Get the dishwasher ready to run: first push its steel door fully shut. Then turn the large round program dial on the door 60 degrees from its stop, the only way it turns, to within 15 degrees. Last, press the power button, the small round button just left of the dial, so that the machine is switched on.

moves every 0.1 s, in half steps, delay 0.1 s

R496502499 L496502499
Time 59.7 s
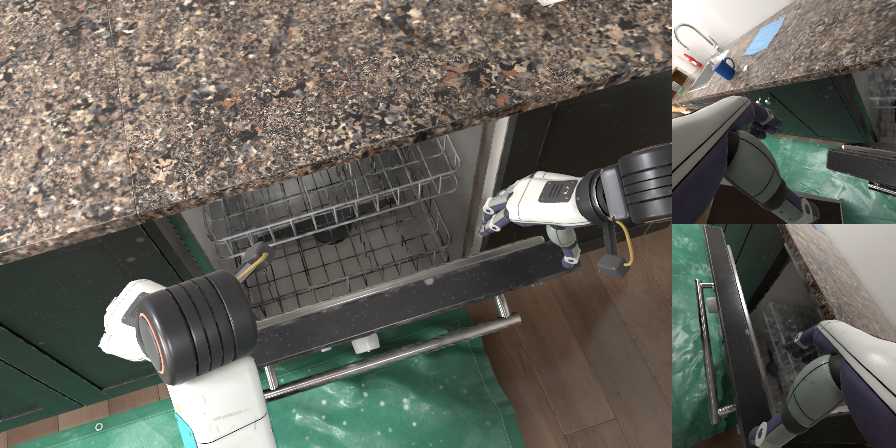C560 R544694352500600500412500548093t515490622i521603619m504605623r487605619l472601598e647643349 L441662311500600500588500452093t515510622i521397619m504395623r487394619l472399598e480661233

R482510491506498502500t500504500i500497501m500496500r500496500l500498501
R459524478515496504500t500507500i500494502m500493500r500493500l500495503 L498504499
R443534466522494504500t500510500i500491503m500490500r500490500l500493504e455572496
R435540460528492506500t500510500i500490503m500489500r500490500l500494503e455616457 L496504499
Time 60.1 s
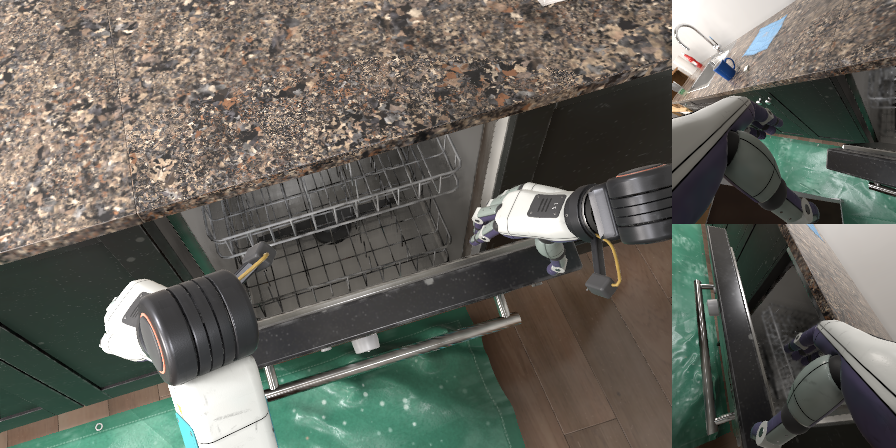C560 R537699348498599510411493545086t515497622i521598621m504598623r488598620l472597601e640651350 L441662311500600500588500452093t515510622i521397619m504395623r487394619l472399598e480661233

R437544451531492509500t500511500i500489502m500489500r500490500l501493503
R444546444534494508500t500511500i500489501m500489500r500489500l501492503
R457546441534496508500t500510500i500489501m500489500r500489500l501491503
R468544440534498511500t500507500i500490500m500489500r500489500l500490503
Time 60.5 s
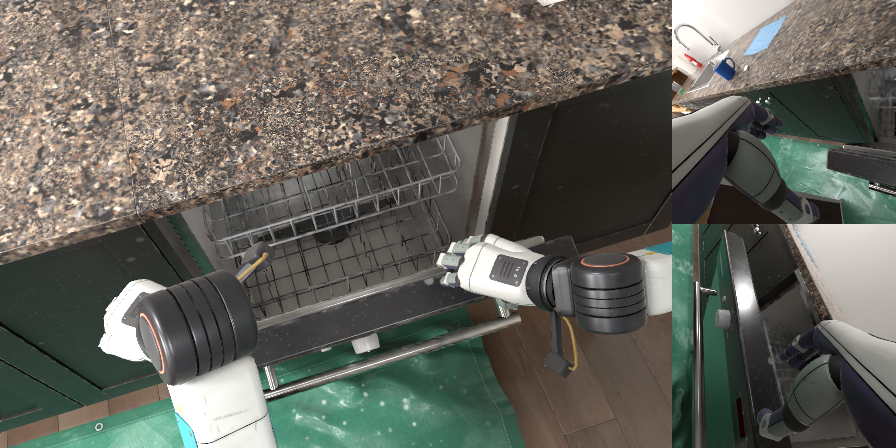C560 R525708338491594534410477537059t515510622i521584623m504584623r488585620l472587605e630676334 L441662311500600500588500452093t515510622i521397619m504395623r487394619l472399598e480661233

R478544443534498511500t500506500i500489500m500489500r500490500l500490502
R484546445535498510500t500505500i500491500m500489500r500489500l500490502e504534430
R487550455535500510500t500506500i500496500m500495500r500495500l500492501e504524440
R487552465535500510500t500507500i500496500m500496500r500496500
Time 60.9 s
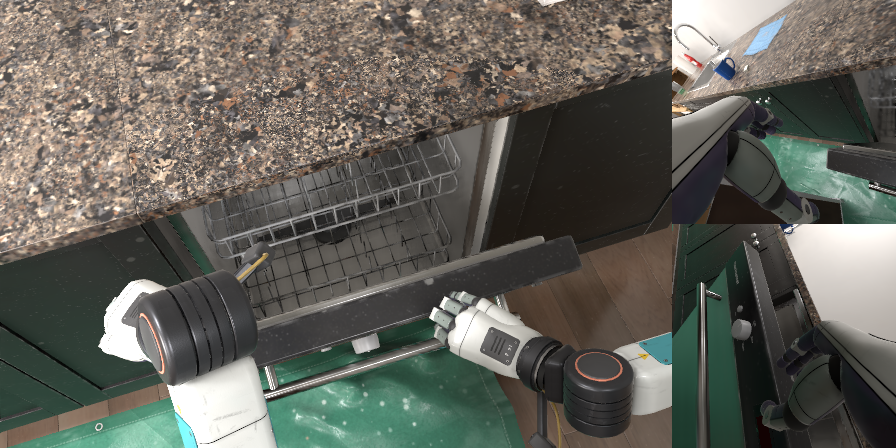C560 R521718327484580558412462529040t515517622i521573623m504572623r488572620l472575608e629686317 L441662311500600500588500452093t515510622i521397619m504395623r487394619l472399598e480661233

R486558476534498508500t500508500
R484566488534498508500t501506498i500493499m500496499l500499500
R482570501534498508500t500500499i500499500m500499500
R480572510535498507500t499500500
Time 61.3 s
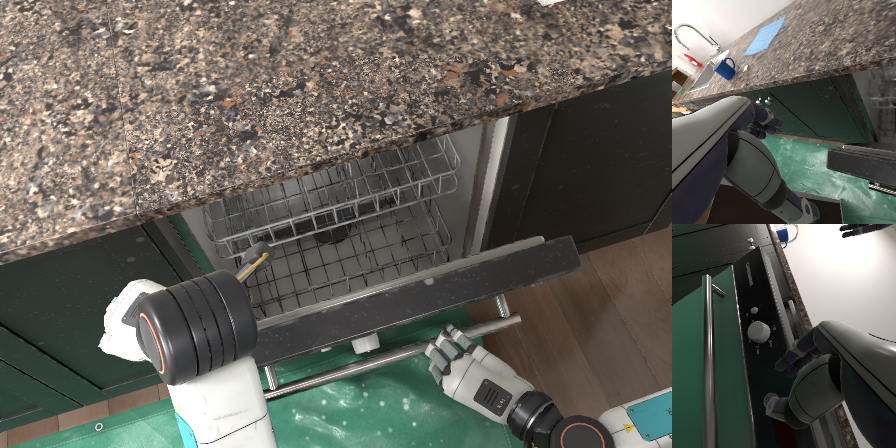C560 R518731324478561576415450516029t516525621i521568623m504569623r488571620l472573608e624690308 L441662311500600500588500452093t515510622i521397619m504395623r487394619l472399598e480661233

R479558527534498508500t499500501m500501500
R477538543532498507500m500501500
R479516554525498504500
R479496560518498499500t500501500
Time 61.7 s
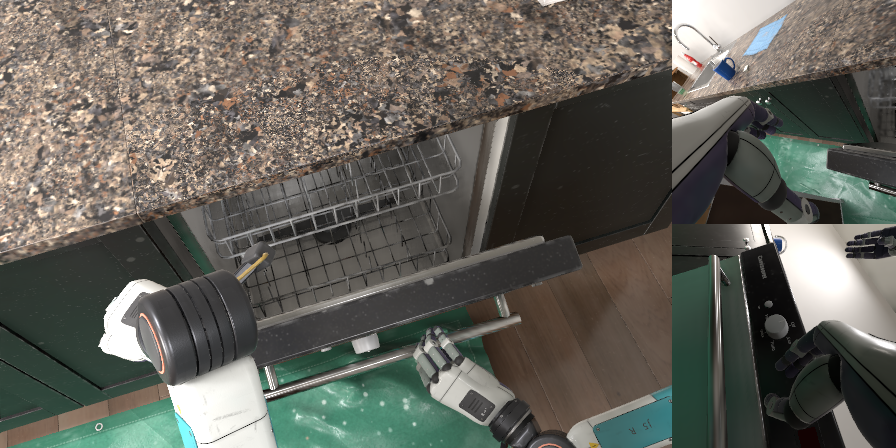C560 R514739332475542587417444503030t515524622i521569623m504570623r488571620l472572608e617693309 L441662311500600500588500452093t515510622i521397619m504395623r487394619l472399598e480661233

R481482564518496496500
R480476575518498493500
R476474587519498492500r499504501l499502500
R476474593520496490500r498506501
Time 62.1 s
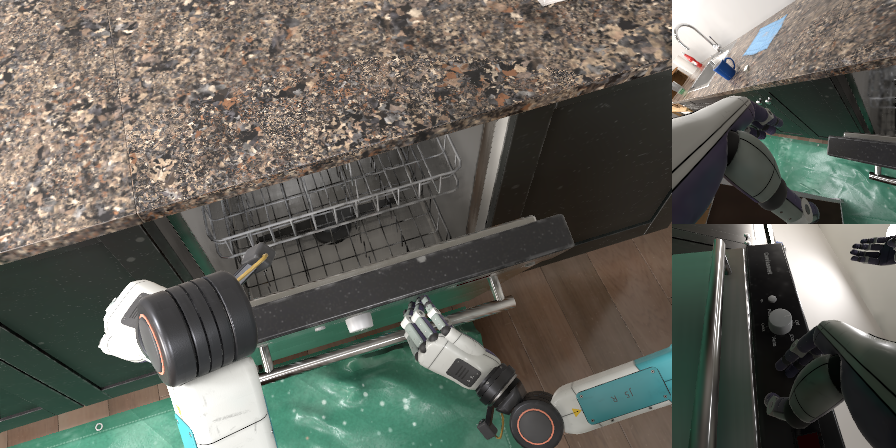C560 R510735345473530592416447493030t515525622i521570623m504570623r489566619l473572608e614692316 L441662311500600500588500452093t515510622i521397619m504395623r487394619l472399598e480661233

R474474599521496489500r498507501
R471472604521498489500r498508502
R472474602520498490500r498509502
R472478599517498491500r498510502
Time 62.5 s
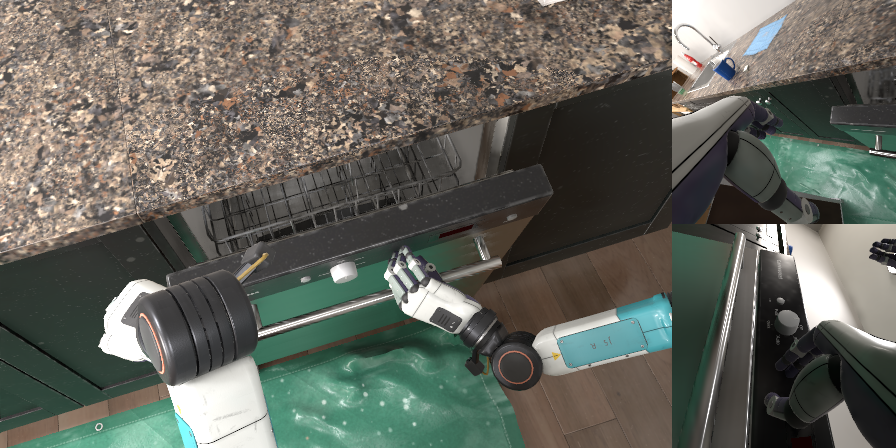C560 R505729366472516595412456482030t515525622i521570623m504569623r488567618l472573608e610688327 L441662311500600500588500452093t515510622i521397619m504395623r487394619l472399598e480661233

R473482590515500491500r498510502
R477486583510500493500
R479490573508500493500m500502501
R480492565
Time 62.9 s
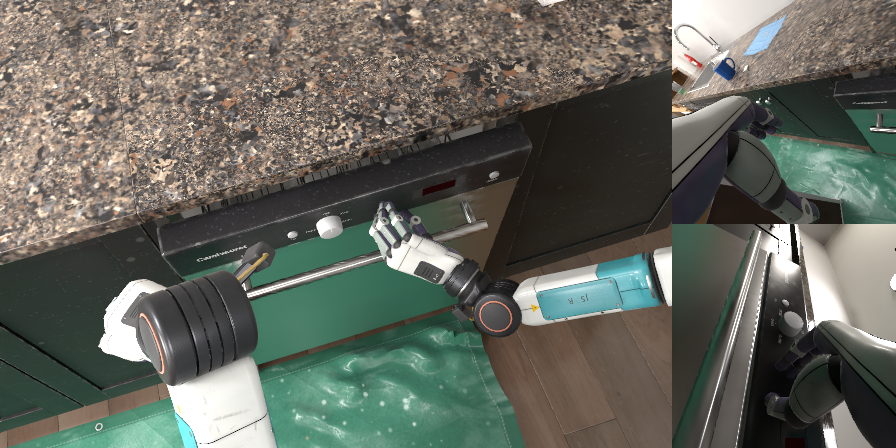C560 R500726384472508596410464476030t515525622i521570623m504569622r486574620l472573608e605684335 L441662311500600500588500452093t515510622i521397619m504395623r487394619l472399598e480661233

R482494557502502497500r500501500
R484494551503502500500m499503501r501498499
R486496547r501496499
R488496551500502500500m499506503r501496499
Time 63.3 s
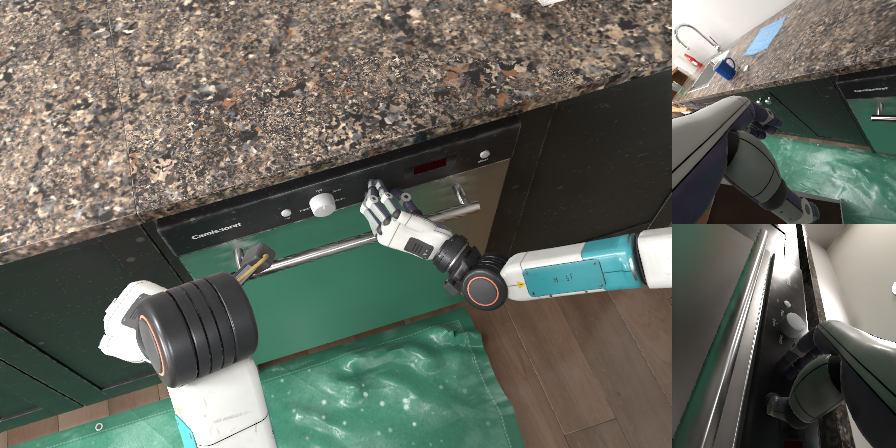C560 R497725392471505596410466475028t515525622i521570623m504567621r486575620l472573608e600683339 L442662311500600500588500452093t515510622i521397619m504395623r487394619l472399598e480661233

R488496541
Rm500503501
Rt502500500m501503502
Rm501504502
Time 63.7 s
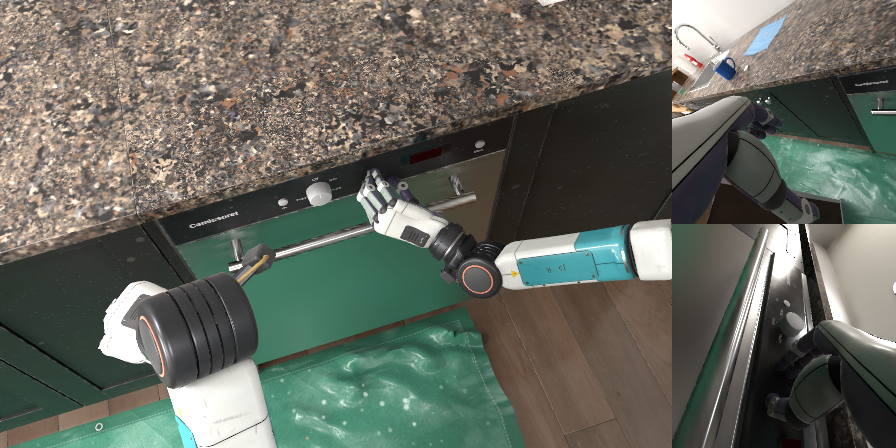C560 R496724397471505596410466475029t514525622i521570623m503568622r487571619l472573608e597682341 L442662311500600500588500452093t515510622i521397619m504395623r487394619l472399598e480661233

Ri500501500m501505502
R497500500500502493500t502496501i500505500m501510502r500503500l500504500
R497500475505502484500t502492501i500508500m500515502r500507500l500507499
R489500451508500476500t500489500i500510500m500519501r500510500l500509499
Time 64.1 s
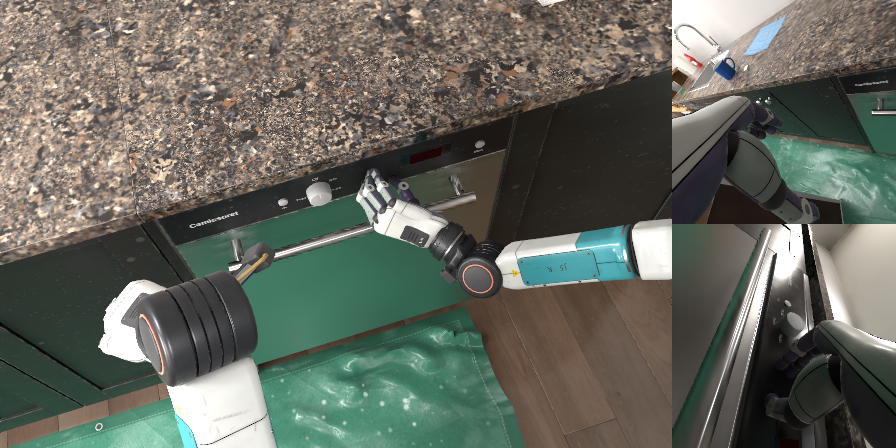C560 R496724396472505596408469475035t516523622i521572623m505573623r487573619l472575608e598682341 L441662311500600500588500452093t515510622i521397619m504395623r487394619l472399598e480661233

R483498444510500470500t499493500m500508500l500507499e519504492
R475498453510500470500m500500499e508504493
R468498466510498470500e497508490
R461496475512498469500m500497500e487508490
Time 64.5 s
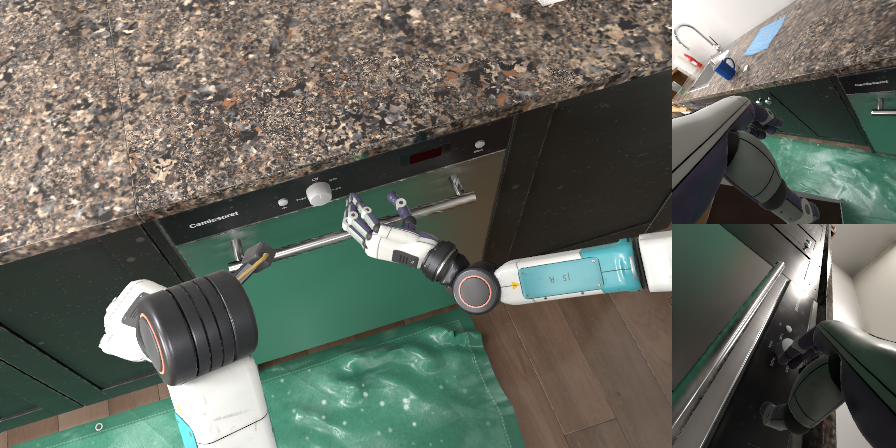C560 R492723386473503596404492473053t515514622i521581623m504584623r487582619l472583606e600683339 L441662311500600500588500452093t515510622i521397619m504395623r487394619l472399598e480661233

R458494483512500469500e479504494
R457496484512500469500
R455496486512498469500
R456496489512498469500
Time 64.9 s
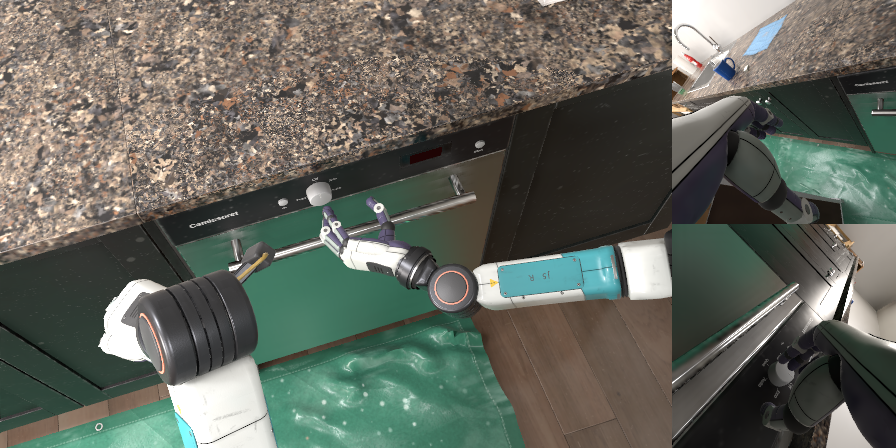C560 R483722382473501596405517473053t515514622i521581623m504582623r487582619l472583606e595685336 L441662311500600500588500452093t515510622i521397619m504395623r487394619l472399598e480661233

R454496495512498469500
R459498511510500475500
R470498530504500485500
R481500538
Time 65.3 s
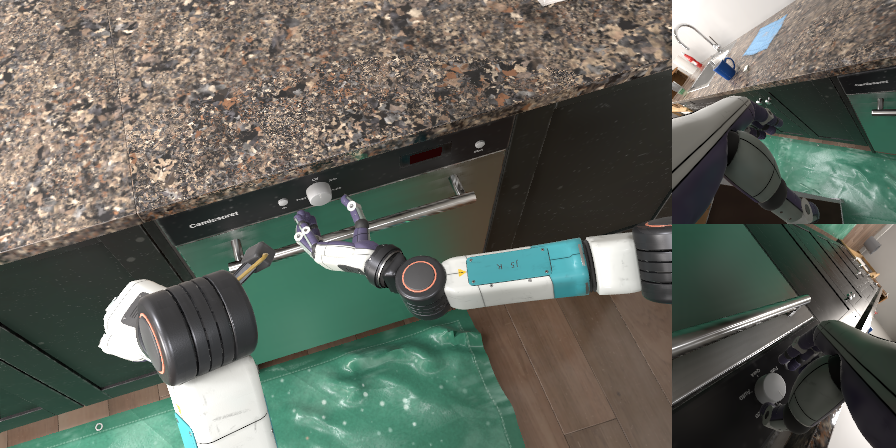C560 R474720384473500596411538475053t515514622i521581623m504582623r487582619l472583606e584683339 L441662311500600500588500452093t515510622i521397619m504395623r487394619l472399598e480661233

R486502535
R491502521
hold
hold
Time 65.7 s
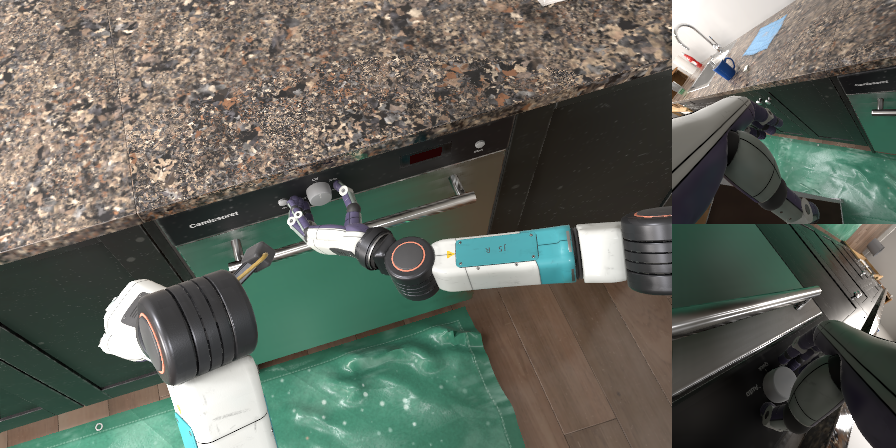C560 R472720389472500596411539474053t515514622i521581623m504582623r487582619l472583606e582682340 L441662311500600500588500452093t515510622i521397619m504395623r487394619l472399598e480661233

hold
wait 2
R496504499
hold
R496504499
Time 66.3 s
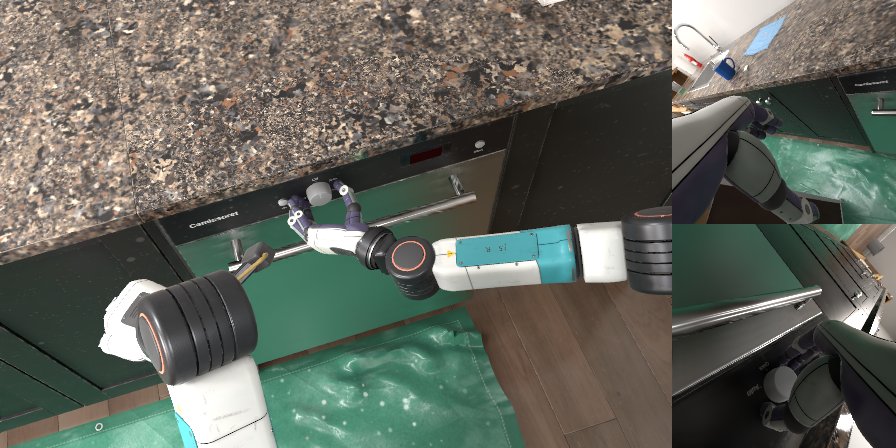C560 R472720389472500596411539474053t515514622i521581623m504582623r487582619l472583606e581682340 L441662311500600500588500452093t515510622i521397619m504395623r487394619l472399598e480661233

hold
R497502498
Ri500501500m500499500
Rt500503500i500498500m500495500r500496500l500496501
Rt500505500i500497500m500494500r500495500l500495501
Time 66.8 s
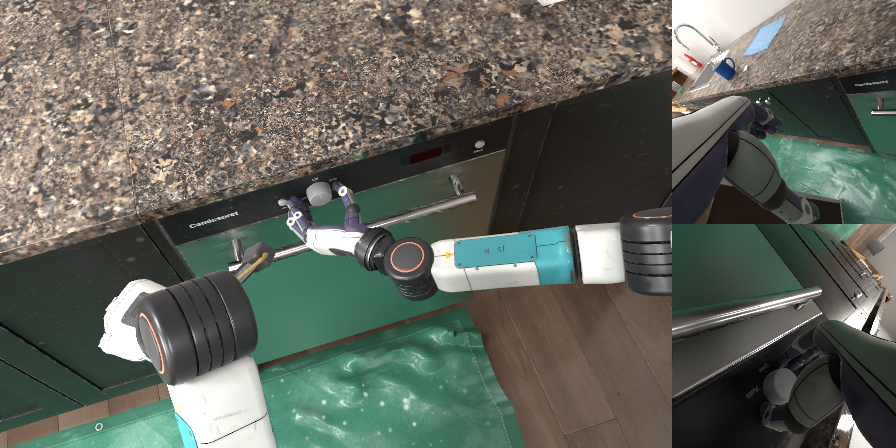C560 R472721389472500596411539474051t515514622i521581623m504580623r487581619l472582606e581682340 L441662311500600500588500452093t515510622i521397619m504395623r487394619l472399598e480661233

Rm500494500r500495500l500495501
Ri500497500m500494500r500495500l500496501
Ri500496500m500494500r500495500l500495501
Rt500501500i500495500m500494500r500495500l500495501
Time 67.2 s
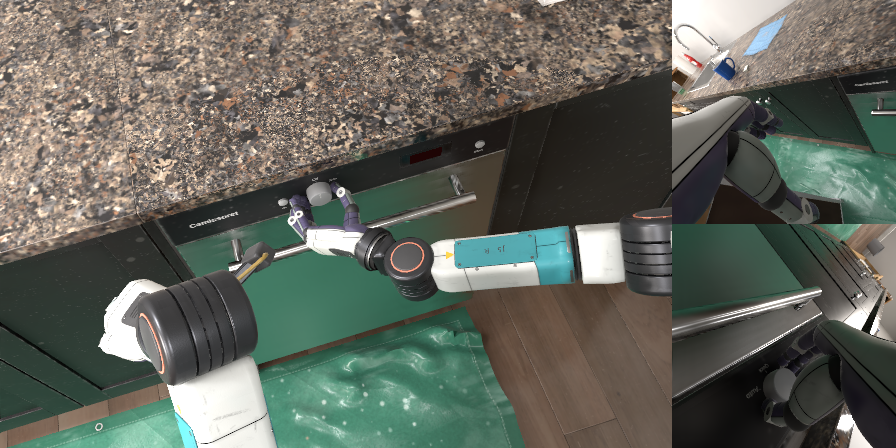C560 R472721389472500596411539474042t515519622i521577623m504573623r487575619l472577607e581682340 L441662311500600500588500452093t515510622i521397619m504395623r487394619l472399598e480661233

Rt500503500i500494500m500494500r500496500l500495500
Rt500505500i500493500m500499500r500496500l500496500
Rt500506500i500493500m500499499r500496500l500496500
Rt500501499i500493500r500496500l500494500
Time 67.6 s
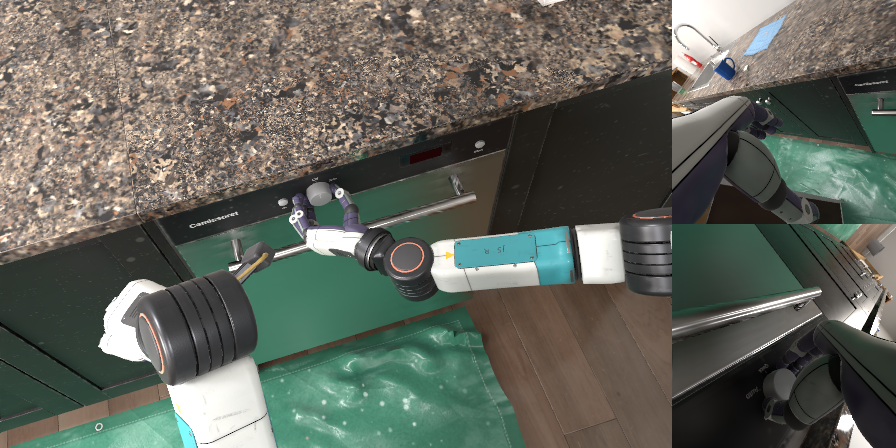C560 R472721389472500596411539474034t515521623i521569623m504570624r487569619l473570608e581682340 L441662311500600500588500452093t515510622i521397619m504395623r487394619l472399598e480661233

Rt500503499i500497500m500497499r500495500l500494500
Rt501517495i499491498m500493498r500494500
Rt503531490i499485496m500490497
Rt504538484i499480494m500487496
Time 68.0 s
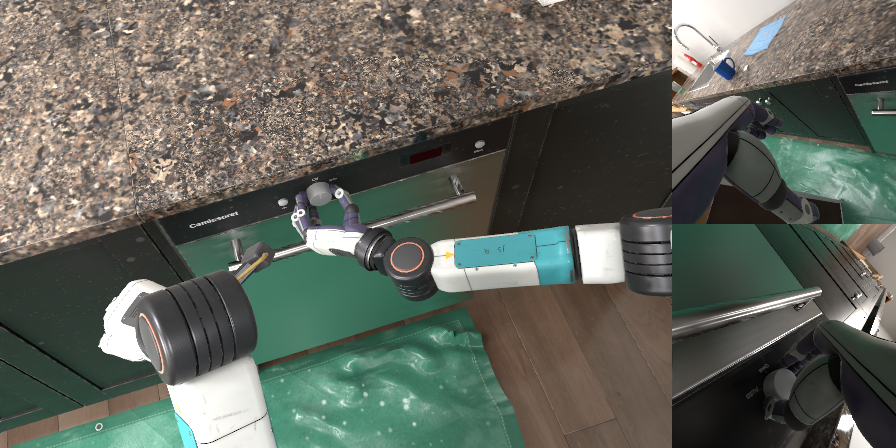C560 R472721389472500596411539474032t515522622i521567623m504570623r487563619l473565608e581682340 L441662311500600500588500452093t515510622i521397619m504395623r487394619l472399598e480661233

R497500500497500510500t504536485
R496500499494500528500t504536485i499479494m501486496l500499500
R496500499488500541500m501486495
R496500499485500549500m500485495e499510484
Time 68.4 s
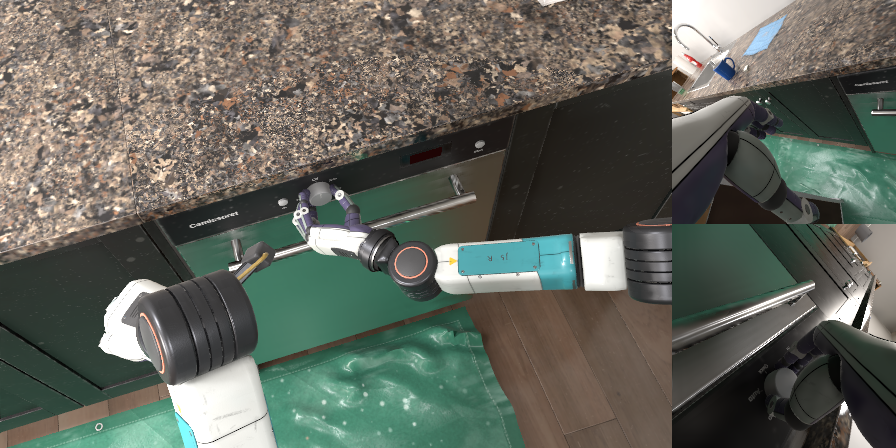C560 R472721389472500596407525473030t514524622i522567623m504570624r487562619l473564608e582683338 L441662311500600500588500452093t515510622i521397619m504395623r487394619l472399598e480661233

R496500499486500555500
R496502499483500558500
R497500500482500559500
R497500500481500561500
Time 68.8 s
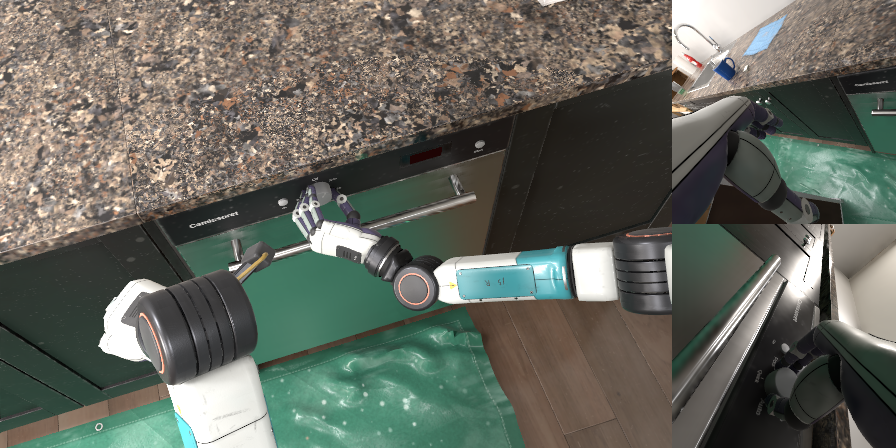C560 R472721389472500596406482473030t514525622i521568623m503570624r487562619l473563608e579685335 L441662311500600500588500452093t515510622i521397619m504395623r487394619l472399598e480661233

R497500500483500558500
R497500500485502549500
R499502502488502536500
R500502500495500516500
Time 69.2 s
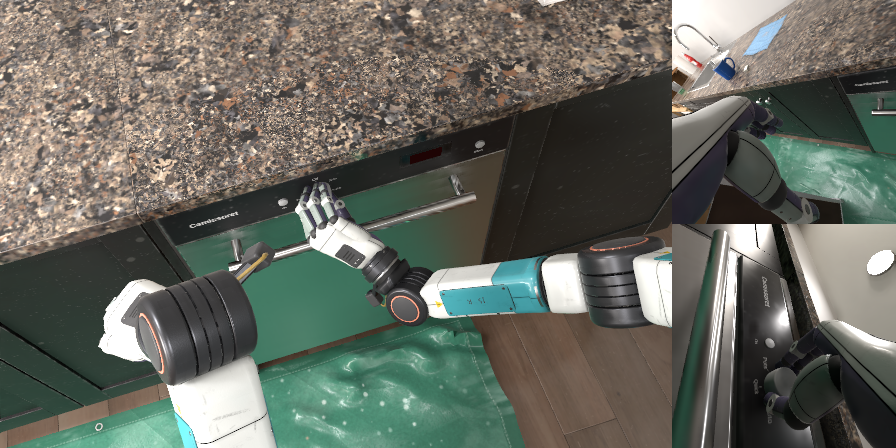C560 R471720389472500596421443477029t516525622i521568623m503570624r487562619l473563608e568684331 L441662311500600500588500452093t515510622i521397619m504395623r487394619l472399598e480661233

hold
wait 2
Rt501520494i499487497m501491497
R501502498t500502500i500499500m500499500
R501502496t500499500i500501500m500501500r500501500l500501500
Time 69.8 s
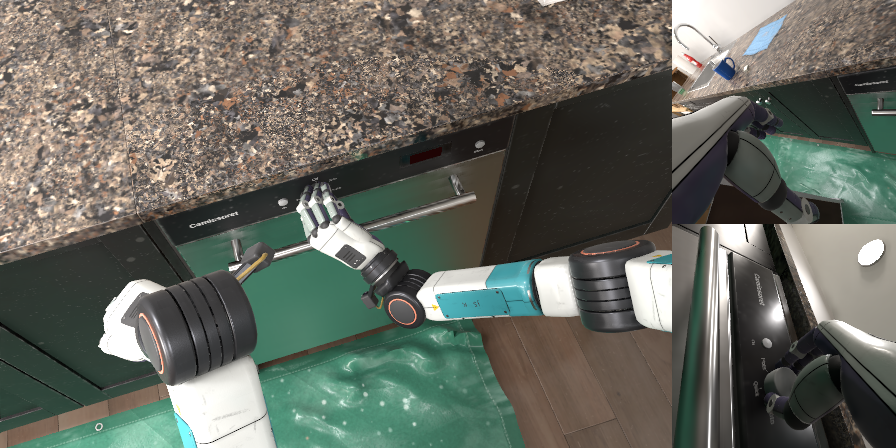C560 R471720389472500596423440477030t516524622i521568623m503570624r487562619l473563608e565684330 L441662311500600500588500452093t515510622i521397619m504395623r487394619l472399598e480661233

R501504496
R502504491t500500499i500500499m500501500r500502500l500502500
R503504487t500499500i500500499r500502500l500502500
R504502475t500496500i500504500m500504500r500505500l500505500
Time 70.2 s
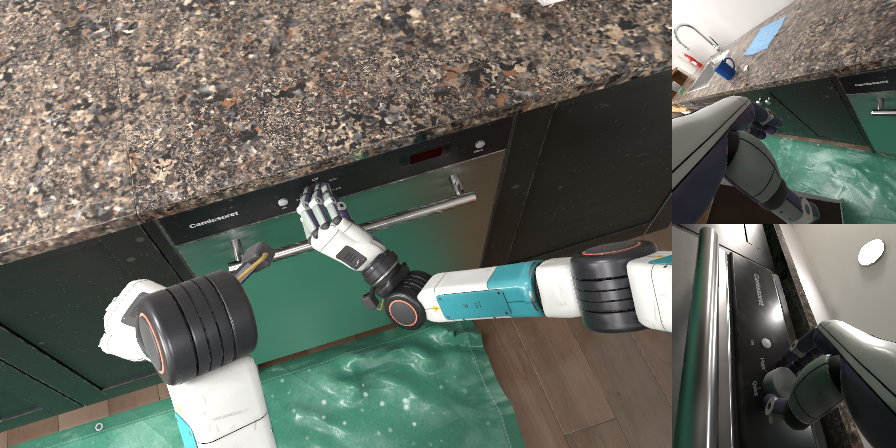C560 R472720388472500596423440477034t516523622i522571623m503573624r487563619l473565608e566684330 L441662311500600500588500452093t515510622i521397619m504395623r487394619l472399598e480661233

R501502466498500499500t499494500i499508500m500507499r500510500l500509500
R481502463496500492500t499494500i499508500r500514500l500511499
R454502467495500484500t499497500i500504500m501502499l500510499
R440502476493500480500
